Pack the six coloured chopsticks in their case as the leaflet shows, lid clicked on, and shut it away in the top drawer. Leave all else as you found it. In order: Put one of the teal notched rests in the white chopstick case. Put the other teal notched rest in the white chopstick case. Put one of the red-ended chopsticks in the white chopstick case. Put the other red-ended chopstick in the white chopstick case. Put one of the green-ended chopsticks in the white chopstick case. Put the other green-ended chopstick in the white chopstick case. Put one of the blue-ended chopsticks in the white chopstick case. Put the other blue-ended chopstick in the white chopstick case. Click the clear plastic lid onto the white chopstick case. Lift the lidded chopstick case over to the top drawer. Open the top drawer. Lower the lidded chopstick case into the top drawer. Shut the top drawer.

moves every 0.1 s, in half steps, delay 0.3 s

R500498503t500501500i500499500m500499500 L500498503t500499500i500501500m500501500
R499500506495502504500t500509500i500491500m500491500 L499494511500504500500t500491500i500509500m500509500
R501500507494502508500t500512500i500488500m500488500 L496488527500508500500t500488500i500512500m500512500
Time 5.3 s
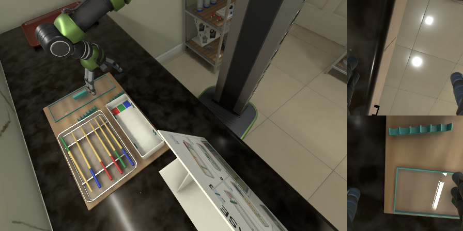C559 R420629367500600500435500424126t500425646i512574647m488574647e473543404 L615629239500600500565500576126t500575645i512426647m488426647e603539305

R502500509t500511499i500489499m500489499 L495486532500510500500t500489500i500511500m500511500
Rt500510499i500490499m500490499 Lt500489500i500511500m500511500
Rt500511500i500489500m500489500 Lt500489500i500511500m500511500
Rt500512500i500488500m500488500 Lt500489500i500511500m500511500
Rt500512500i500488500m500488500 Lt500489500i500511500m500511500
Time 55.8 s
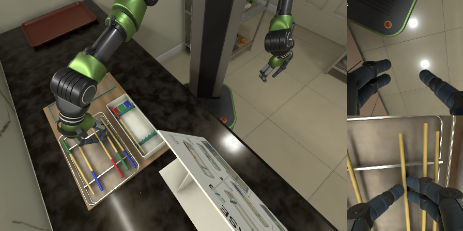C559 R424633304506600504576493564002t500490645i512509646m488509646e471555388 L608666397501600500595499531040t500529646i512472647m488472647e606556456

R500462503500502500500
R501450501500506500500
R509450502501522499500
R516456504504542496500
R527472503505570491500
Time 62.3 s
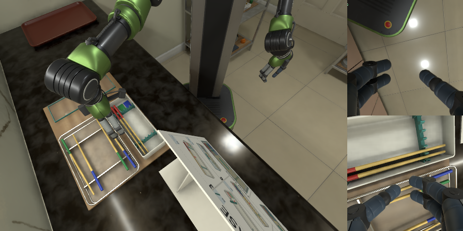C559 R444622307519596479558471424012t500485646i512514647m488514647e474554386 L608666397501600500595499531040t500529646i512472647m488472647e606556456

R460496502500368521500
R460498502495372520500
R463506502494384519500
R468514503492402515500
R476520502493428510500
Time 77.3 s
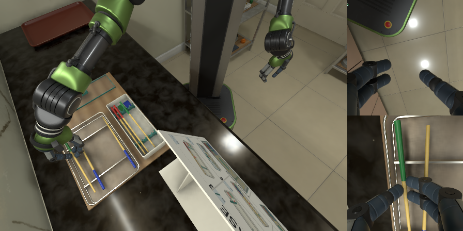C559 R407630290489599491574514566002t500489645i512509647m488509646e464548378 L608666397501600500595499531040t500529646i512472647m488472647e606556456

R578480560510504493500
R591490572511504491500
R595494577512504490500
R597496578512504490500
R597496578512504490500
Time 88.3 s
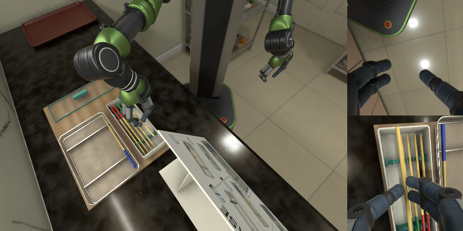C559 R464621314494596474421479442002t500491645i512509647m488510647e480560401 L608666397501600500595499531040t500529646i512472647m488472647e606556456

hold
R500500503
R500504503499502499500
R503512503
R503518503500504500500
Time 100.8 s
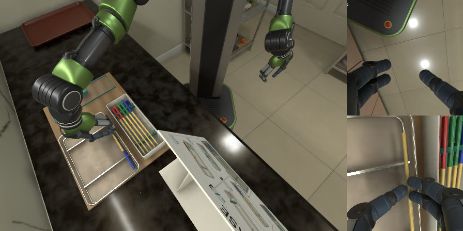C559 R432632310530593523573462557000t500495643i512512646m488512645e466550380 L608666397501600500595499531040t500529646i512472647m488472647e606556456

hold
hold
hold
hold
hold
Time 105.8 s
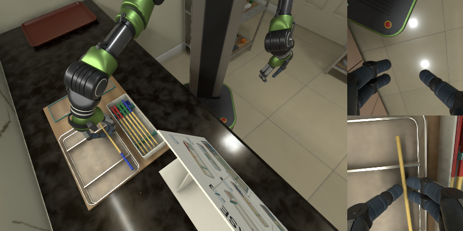C559 R430633309505600504577493564004t500489645i512510646m488510647e475558395 L608666397501600500595499531040t500529646i512472647m488472647e606556456

Rt500506497i500497498m500495498
hold
hold
R501490501
R503480503
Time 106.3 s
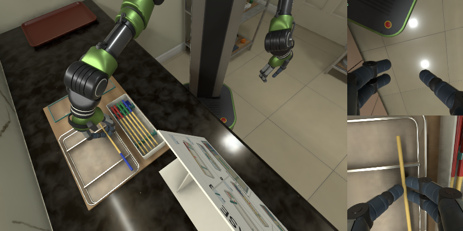C559 R430633309505600505577493564002t500490645i512509646m488509647e475558395 L608666397501600500595499531040t500529646i512472647m488472647e606556456

R503462503i500496498
R503450503500506500500
R509448502501522499500
R517456505503544497500
R530468506503574497500
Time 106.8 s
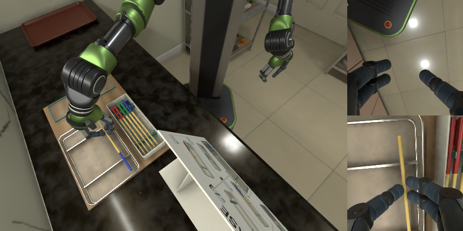C559 R430629309505600504577493564002t500490645i512509646m488509647e475558396 L608666397501600500595499531040t500529646i512472647m488472647e606556456

R540480507503596497500
R544488508504610496500
R546492509504616496500
R546492509503618494500
R546492509503618494500
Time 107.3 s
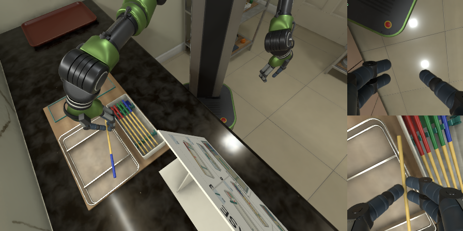C559 R436622310509600502597491524002t500490645i512509646m488509647e477558394 L608666397501600500595499531040t500529646i512472647m488472647e606556456

R546492509498618493500
R547492511494616492500
R547494513481614491500
R549494515471610490500
R549494515464610489500
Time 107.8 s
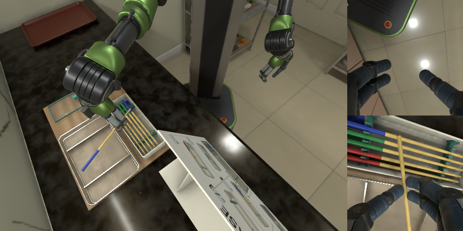C559 R445621311512599492580486442002t500490645i512509646m488509647e477556388 L608666397501600500595499531040t500529646i512472647m488472647e606556456

R547494513463610487500
R546494512471612484500
R544494511479612478500
R544494508490612475500
R543494507500610473500
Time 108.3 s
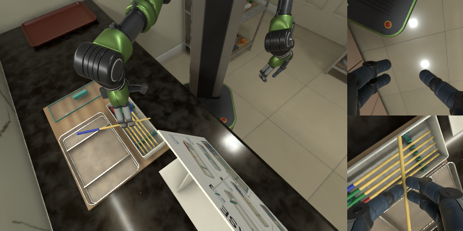C559 R455619313501593464513465407002t500490645i512509646m488509647e480559398 L608666397501600500595499531040t500529646i512472647m488472647e606556456

R540500507510598471500
R537502507516580468500
R530506506513554471500
R521506503510532477500
R512506505505516486500
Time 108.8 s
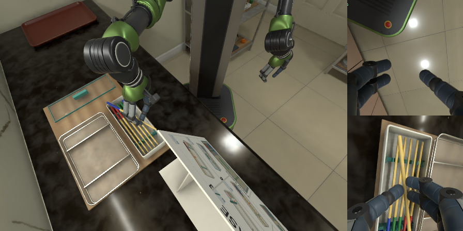C559 R464619314488593467438467429002t500490645i512509646m488509647e482561404 L608666397501600500595499531040t500529646i512472647m488472647e606556456

hold
hold
R501498501
hold
hold
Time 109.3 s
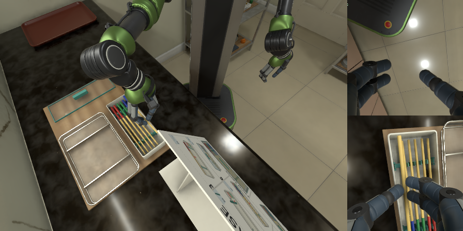C559 R468620315494596474421480442002t500490645i512509646m488509647e481560402 L608666396501600500595499531040t500529646i512472647m488472647e606556456

R500504500
R500508500501500501500
R500516500504500504500
R503520500504500504500
R503522500504500504500
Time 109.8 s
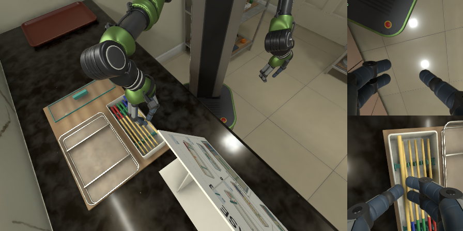C559 R468620315494596474422480441002t500490645i512509646m488509647e481560402 L608666397501600500595499531040t500529646i512472647m488472647e606556456

R501520501
R500514503
R500510503t500504499i500498500
Rt500501500i500499500m500499500
Rt500499500i500501500m500501500
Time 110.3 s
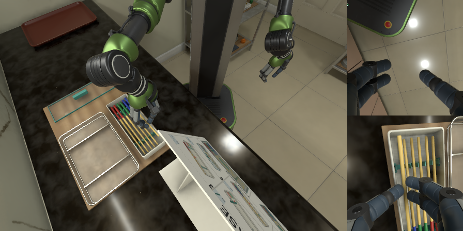C559 R468625314492597477422479441002t500490645i512509646m488509647e481560400 L608666397501600500595499531040t500529646i512472647m488472647e606556456

Rt500498500i500502500m500502500
Rt500497500i500503500m500503500
Rt500497500i500503500m500503500
Rt500497500
Rt500497500
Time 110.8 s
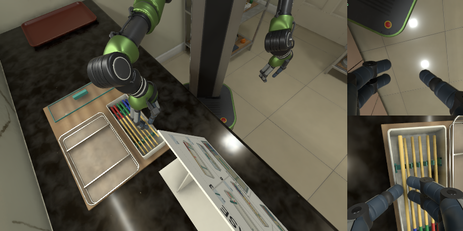C559 R468626314492597477422479441005t500488645i512511647m488511647e481560400 L608666397501600500595499531040t500529646i512472647m488472647e606556456

hold
Rm500502500
hold
hold
R497492503t500494500i500507500m500506499
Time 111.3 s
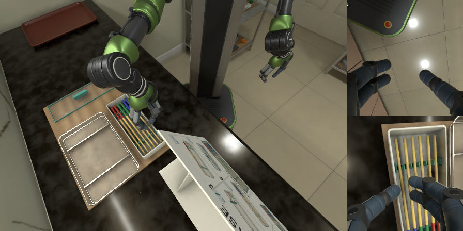C559 R468626315492597477422479441011t500485645i512513647m488513647e481560400 L608666397501600500595499531040t500529646i512472647m488472647e606556456

R490484507497496503500
R472478518492488506500
R449478532486476509500m500502500
R421482547484460515500
R402490560484446521500
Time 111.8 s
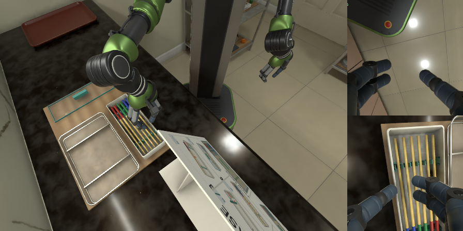C559 R467624315492597476423479440022t500480645i512519647m488519646e481560400 L608666396501600500595499531040t500529646i512472647m488472647e606556456

R391494563488436525500
R387498564494430527500
R384498565505424527500
R384498565515422525500
R382496563526424519500
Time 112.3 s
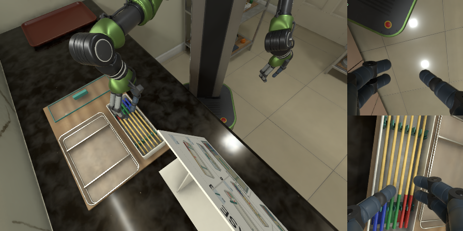C559 R449622325491592462450463421024t500479645i512520647m488520646e482562409 L608666397501600500595499531040t500529646i512472647m488472647e606556456

R384496562535428513500
R382496560538434505500
R382496560538438500500
R382496560534440499500
R385498560527440500500
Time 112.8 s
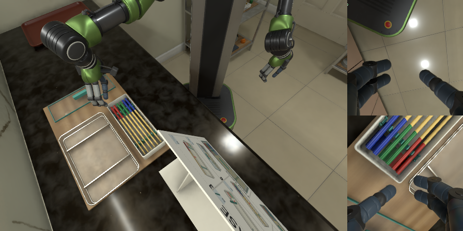C559 R425621338498596472505472404024t500479645i512520647m488520646e477561408 L608666397501600500595499531040t500529646i512472647m488472647e606556456

R395502556517440505500
R410506548509444508500
R436510537503454508500
R460510523502468507500
hold
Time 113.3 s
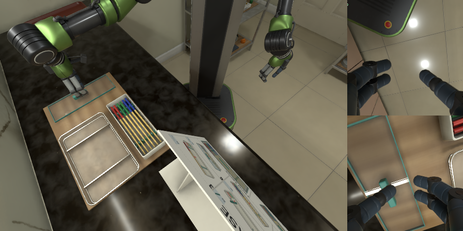C559 R401622351506600493546490412024t500479645i512520647m488520646e466558401 L608666396501600500595499531040t500529646i512472647m488472647e606556456

hold
hold
hold
hold
hold
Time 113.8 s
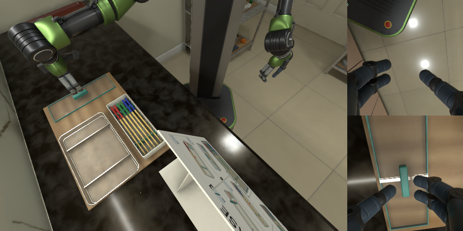C559 R394624355504600495562493422024t500479645i512520647m488520646e465558402 L608666397501600500595499531040t500529646i512472647m488472647e606556456

R500504500
R500510500
R499520499500498500500
R497526497
R497530497
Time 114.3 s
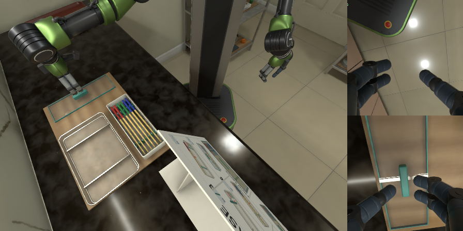C559 R394624355504600495562493421024t500479645i512520647m488520646e465558402 L608666397501600500595499531040t500529646i512472647m488472647e606556456

R499528499
R500524500
R501520501
R501514501
R501510501
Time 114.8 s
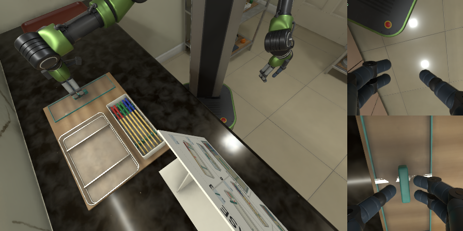C559 R393630354504600495562493422024t500479645i512520647m488520646e464557401 L608666397501600500595499531040t500529646i512472647m488472647e606556456

hold
hold
Rt500503500i500496500m500496500
Rt500504500i500495500
Rt500504500i500495500m500496500
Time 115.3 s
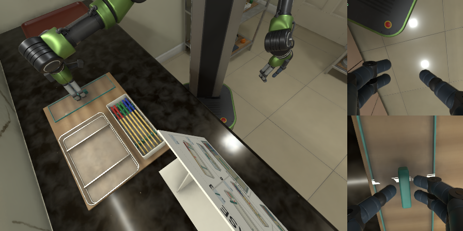C559 R393632354504600495562494422024t500479645i512520647m488520646e463557400 L608666397501600500595499531040t500529646i512472647m488472647e606556456

Rt500504500i500495500m500496500
Rt500504500i500495500m500496500
Rt500505500i500495500m500496500
Rt500505500i500500499m500500501
Rt500501500i500498499m500499500
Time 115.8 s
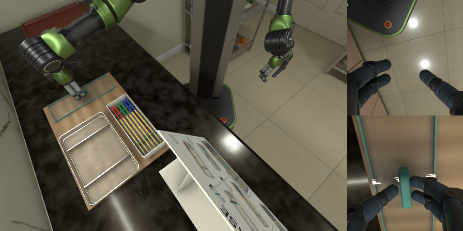C559 R393632354504600495562494422015t500482645i512515647m488515646e463557400 L608666397501600500595499531040t500529646i512472647m488472647e606556456

Rt500507497i500492497m500494497
Rt500514493i500486495m500487494
Rt500520490i500482493m500483493
hold
Rt500518491
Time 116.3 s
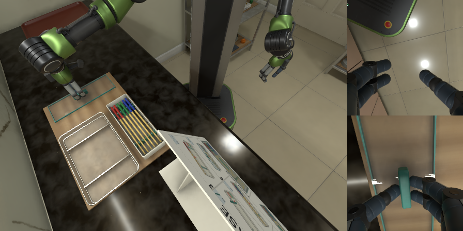C559 R393633354504600495562494422010t500486645i512513647m488513646e463557400 L608666397501600500595499531040t500529646i512472647m488472647e606556456

hold
hold
R501490501
R501478501
R501460501
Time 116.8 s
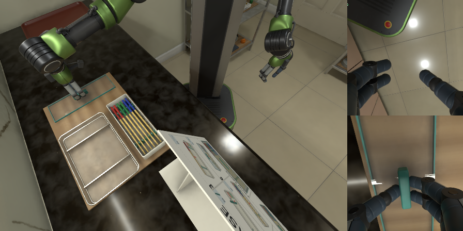C559 R393633354504600495562493422008t500487644i512512646m488512646e463557400 L608666397501600500595499531040t500529646i512472647m488472647e606556456

R506446500500496500500
R522444491500484500500
R544450478500470500500
R572466460500448500500
R595478446499430501500
